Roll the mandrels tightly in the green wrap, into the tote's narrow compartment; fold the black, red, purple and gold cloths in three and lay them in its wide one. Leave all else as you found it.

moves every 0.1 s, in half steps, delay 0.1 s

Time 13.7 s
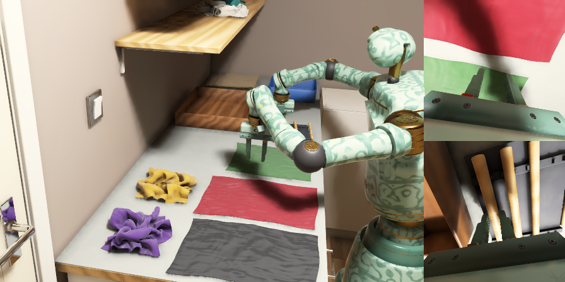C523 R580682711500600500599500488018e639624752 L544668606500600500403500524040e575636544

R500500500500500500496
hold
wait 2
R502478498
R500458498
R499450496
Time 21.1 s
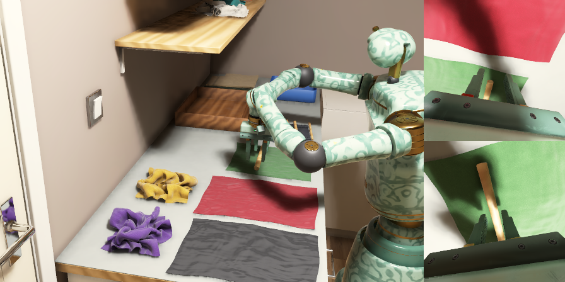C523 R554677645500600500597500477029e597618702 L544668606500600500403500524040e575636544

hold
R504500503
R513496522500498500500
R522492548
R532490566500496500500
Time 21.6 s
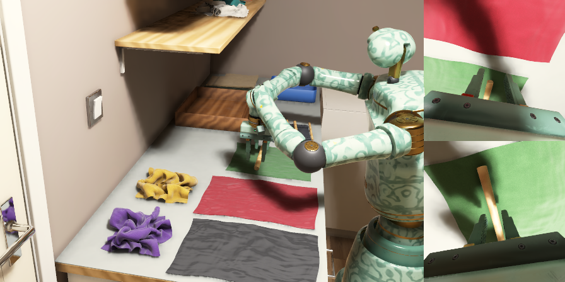C523 R555676646500600500597500477029e598617704 L544668606500600501403500524040e575636544

R538490577500494500500
R543490584500494500500
R544490588500494500500
R548490593500494500500
R547490595502494498500
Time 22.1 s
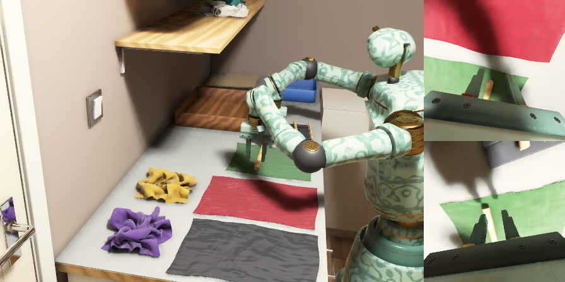C523 R564674664500600500598500481029e608616725 L544668606500600501403500524040e575636544

R548490593502494498500
R546492589500494498500
R545494584
R542494578500496498500
R536496565
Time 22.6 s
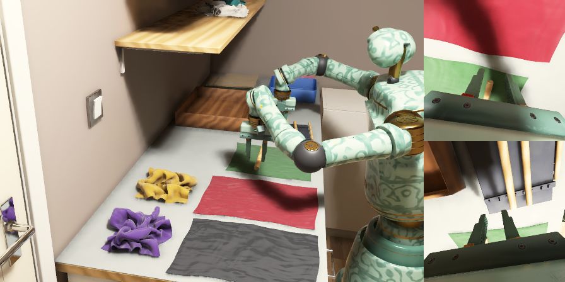C523 R577672688500600500599500486029e626617744 L544668606500600501403500524040e575636544

R532498554502498500500
R529502545
R526506539
R523510532
R522516528
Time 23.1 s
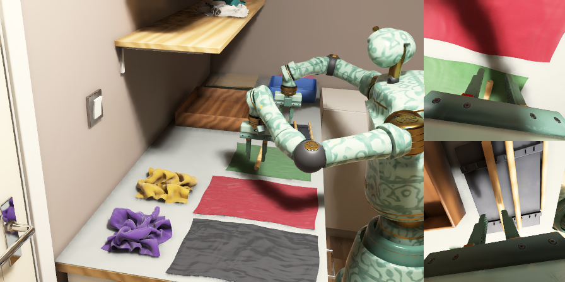C523 R586672704499600500599501488029e640619752 L544668606500600500403500524040e575636544

R517518521
R512518514
R505518507
R502520502
R502520500
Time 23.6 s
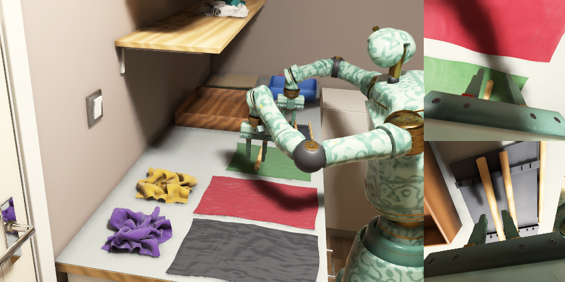C523 R590677709500600500599500488029e645622755 L544668606500600500403500524040e575636544

R502520500
R502516500
R500512500
hold
hold
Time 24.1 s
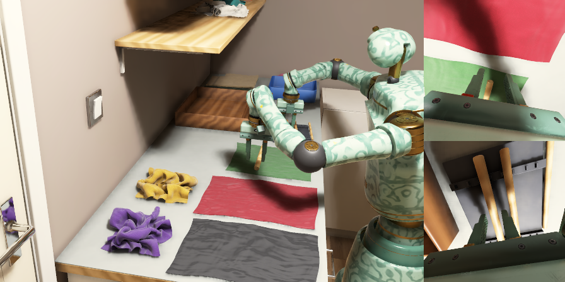C523 R590681709500600500599500488029e646624755 L544668606500600500403500524040e575636544

hold
R500498498500500500496
hold
R502500500500500500496
hold
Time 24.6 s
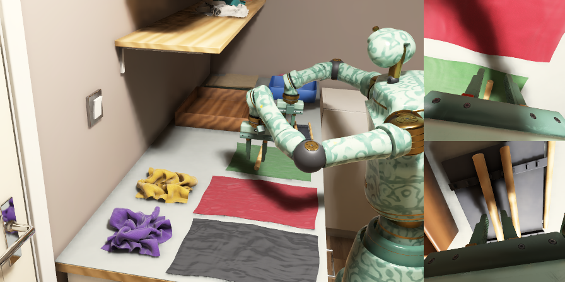C523 R590682709500600500599500488021e645624755 L544668606500600500403500524040e575636544

R502498500500500500496
hold
R500498500500500500496
hold
R500500500500500500496
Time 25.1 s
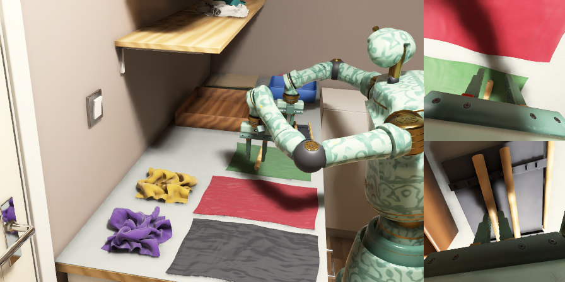C523 R590682709500600500599500488015e645624755 L544668606500600500403500524040e575636544

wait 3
R500488498
R500474498
R500464498
R501462496
R501468496
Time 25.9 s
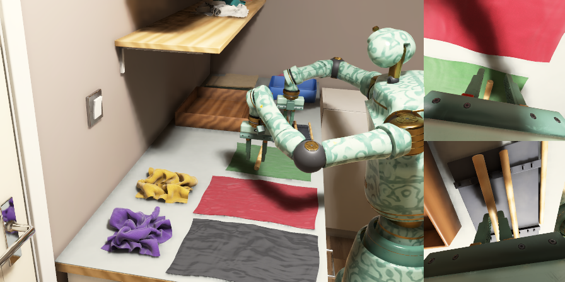C523 R590676709500600500599500488015e645622755 L544668606500600500403500524040e575636544

R499476494
R496488487
R490496476500502500500
R482498459500504500500
R477498444500504500500
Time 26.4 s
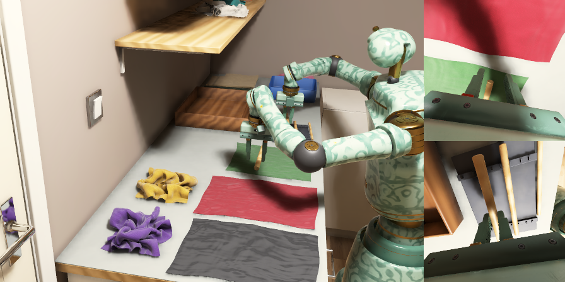C523 R588673705500600500599500487015e642620753 L544668606500600500403500524040e575636544

R471498428500504500500
R467500418500506502500
R464500409500506502500
R461498404498506502500
R461498404498508502500
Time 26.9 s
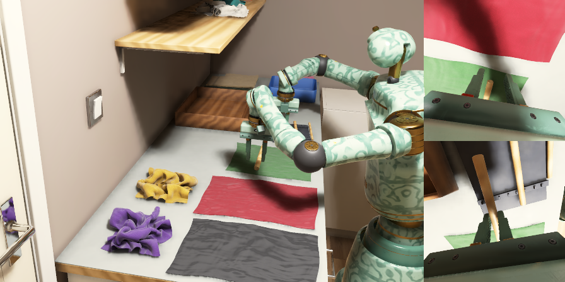C523 R579673685500600501598500482015e625617743 L544668606500600500403500524040e575636544

R461498404
R463498407500506502500
R464498411
R470498422498504502500
R475498433
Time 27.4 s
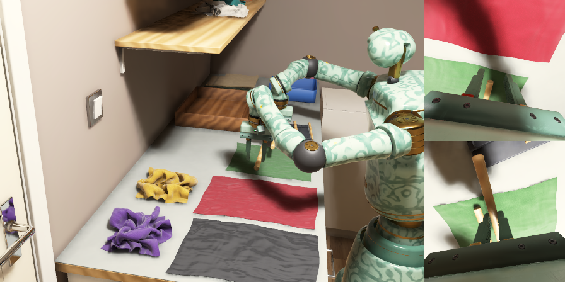C523 R569673663500600501597500477015e607614723 L544668606500600500403500524040e575636544

R477502442
R480508446500500500500
R484516451
R485522457
R487524467
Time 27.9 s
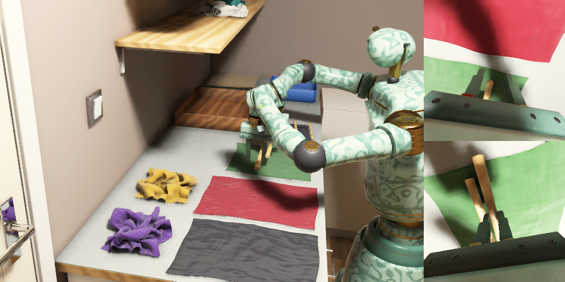C523 R563675646501600500597500476015e600615708 L544668606500600500403500524040e575636544

R492522476
R498522489
R500522498
R502520500
R502516500
